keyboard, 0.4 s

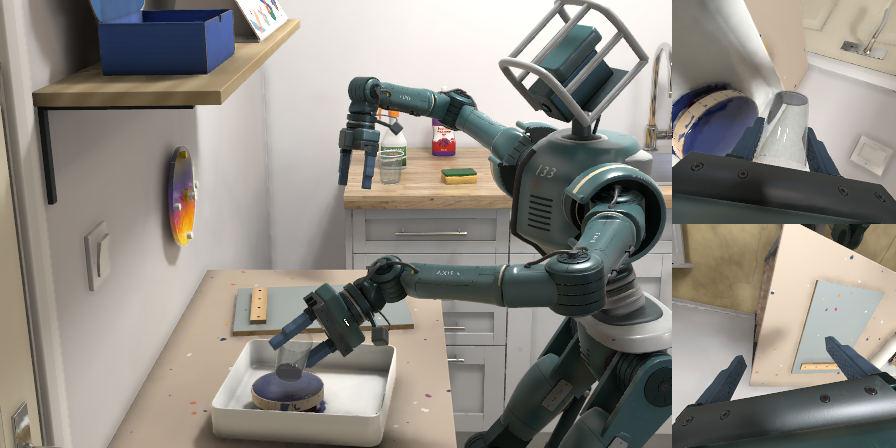R 30 551 2147, -14 97 -22, 43 -15 -89, 110. L -93 650 1427, -81 49 -32, -41 -87 -28, 53. Base. Camera 766, -1 29 96, 100 2 0

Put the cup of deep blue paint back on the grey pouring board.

L> a14 r7 w14 i31 q7 j4 x2
